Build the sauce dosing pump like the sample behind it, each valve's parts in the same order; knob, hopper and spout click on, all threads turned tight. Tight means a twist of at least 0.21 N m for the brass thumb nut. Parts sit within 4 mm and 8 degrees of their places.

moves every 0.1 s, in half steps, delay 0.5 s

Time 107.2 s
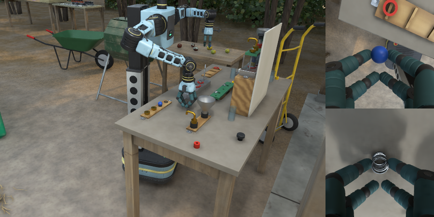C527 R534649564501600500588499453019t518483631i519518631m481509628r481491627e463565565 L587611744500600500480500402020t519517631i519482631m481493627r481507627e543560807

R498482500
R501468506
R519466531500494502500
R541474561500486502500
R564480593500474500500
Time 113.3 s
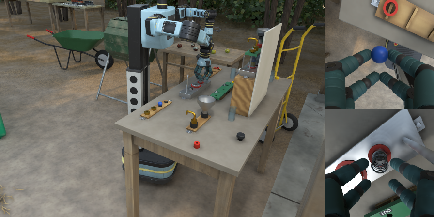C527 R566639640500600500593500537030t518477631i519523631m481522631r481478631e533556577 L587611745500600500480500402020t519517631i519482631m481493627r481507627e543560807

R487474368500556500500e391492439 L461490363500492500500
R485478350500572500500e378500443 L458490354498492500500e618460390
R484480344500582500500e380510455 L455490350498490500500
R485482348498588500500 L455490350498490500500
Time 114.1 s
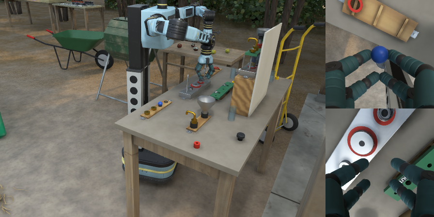C527 R565629619501600501600499507031t518477631i519524631m481523631r481477631e513553565 L580610716500600501485501401020t519517631i519482631m481493627r481507627e568553791

R497482368498592500500 L457496352496488499500
R509480367498592500500 L458512356496490501500
R526480368498592500500 L461534363496490501500e483514360
R553478373498592500500e554484503 L469562388
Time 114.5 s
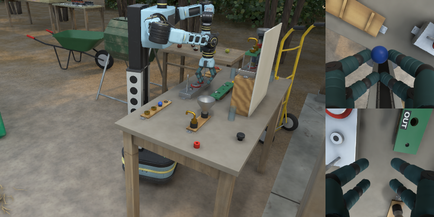C527 R562625593500600501589500454031t518477631i519524631m481523631r481477631e494556560 L572608689500600501491501400020t519517631i519482631m481493627r481507627e584547764

R579478379498590500500e589476508 L477582417496494499500
R599478396498582500500e620472518 L488586451
R605482415496570501500 L495578476498496498500
R595494437496554499500 L498562492
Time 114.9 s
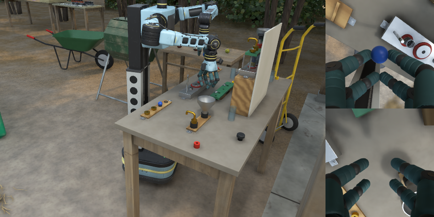C527 R562622569501600501551501414031t518477631i519524631m481523631r481477631e486557560 L565608663500600501498501400020t519517631i519482631m481493627r481507627e587546735

R578508453496540499500 L500546498498498498500
R551522471498526498500 L498528500
R527528484498514498500 L498516502
R511524496 L498506502
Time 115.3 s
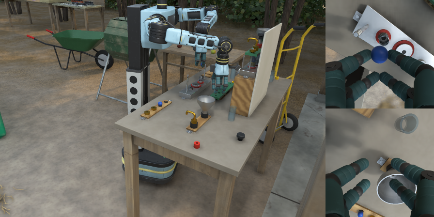C527 R573619547500600502499502400031t518477631i519524631m481523631r481477631e499554561 L560620646500600501502501400020t519517631i519482631m481493627r481507627e583552718

R502516502
hold
hold
hold
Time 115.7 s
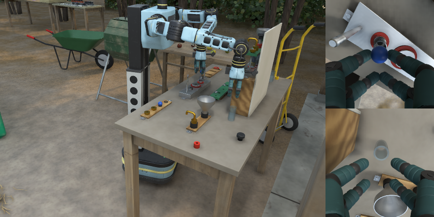C527 R588620537500600502471502404031t518477631i519524631m481523631r481477631e518555567 L560630644500600501503501400020t519517631i519482631m481493627r481507627e582556715

hold
hold
R499496504
R497496507 L497498505
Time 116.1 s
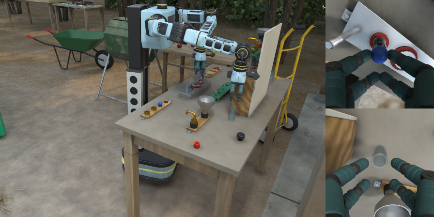C527 R589624536500600501469501405031t518477631i519524631m481523631r481477631e520557568 L560631644500600500503500400020t519517631i519482631m481493627r481507627e583557715

hold
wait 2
R499498504
hold
R499506504 L498504502
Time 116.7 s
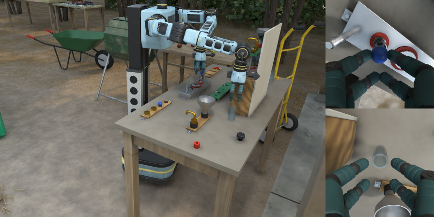C527 R590624537500600501469501405031t518477631i519524631m481523631r481477631e520556568 L560631644500600500503500400020t519517631i519482631m481493627r481507627e583557715

R498526502 L498512500
R498548502 L498520500
R498564502 L498520500
R498566502t500505500i500495500m500496500r500505500 L498516500
R498554502 L500510502
R498538502t500505500i500495500m500496500r500505500 L498506502
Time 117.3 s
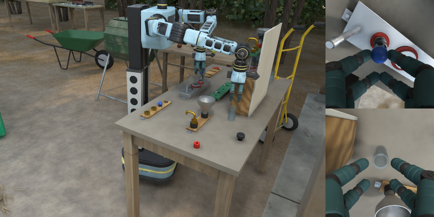C527 R590624537500600501469501405031t518477631i519524631m481523631r481477631e520557568 L560631645500600500503500400020t519517631i519482631m481493627r481507627e583557715

R497522505t500505500i500495500m500496500r500505500
Rt500505500i500495500m500496500r500505500
R497502505t500505500i500495500m500496500r500505500
Rt500505500i500495500m500498500r500505500
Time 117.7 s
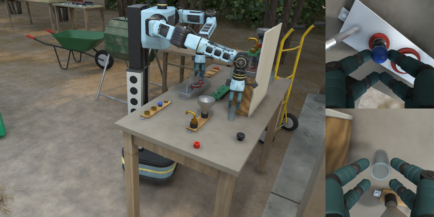C527 R590635537500600501469501405026t518479631i519522631m481522631r481478631e522561569 L560635644500600500503500400020t519517631i519482631m481493627r481507627e582558714

Rt500501499i500498499m500498499r500503499
Rt500504498i500493497m500492497r500507497
Rt500505497i500490496m500490496r500509496
R498490502t500505498i500491497 Lt500495499i500508498m500501500r500499500
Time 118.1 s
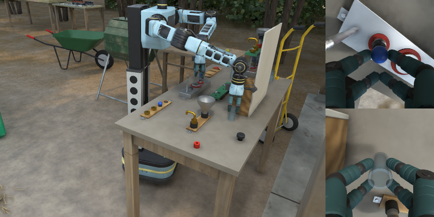C527 R590639537500600501469501405015t518485631i519516631m481518631r481484631e523564570 L560635644500600500503500400020t519517631i519482631m481493627r481507627e582559714

R498474502498502500500 Lt500499500i500501500m500501500r500499500
R496450503498498500500e497470496 Lt500502500i500498500m500498500r500502500
R497424505498490500500i500492497e491464494 Lt500504500i500496500m500496500r500504500
R492398510498480500500r500509497e481452490 Lt500505499i500495499m500491501r500509501
R483376518500470500500t500505498i500492496m500491497r500509496 Lt500504500i500496500m500489503r500511503
